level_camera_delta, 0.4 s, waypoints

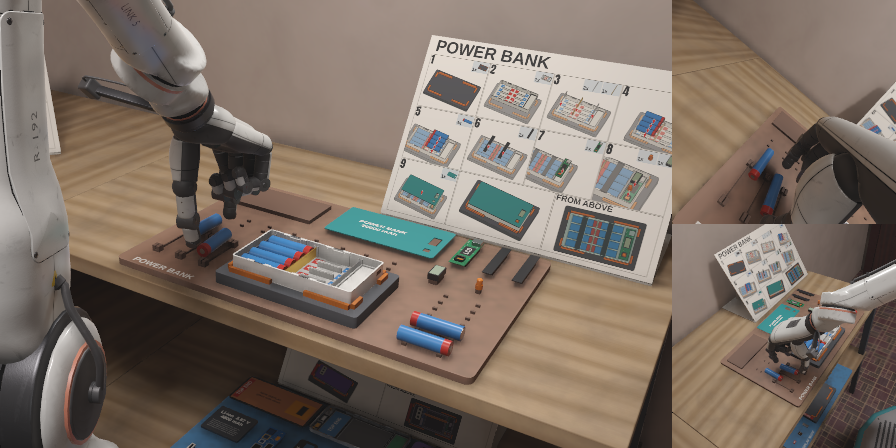R -154 472 1001, 0 100 0, 40 0 92, 49, tips 21 18 177, 21 115 178, 9 62 105, -14 57 93, -30 56 84. Camera 527, 2 43 90, 100 -4 0

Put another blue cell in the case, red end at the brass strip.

R500521500500500500501t500500500i500500500m500500500r500500500l501500500
